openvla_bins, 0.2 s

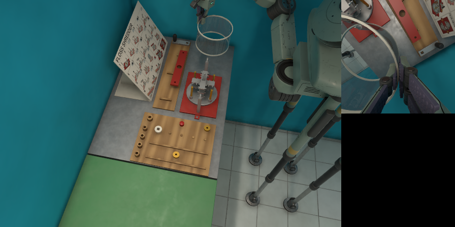R 150 -446 1401, 0 54 84, -70 -60 38, 2. Base. Camera 2009, 0 -54 -84

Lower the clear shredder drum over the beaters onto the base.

119 151 108 128 123 121 0 128 128 128
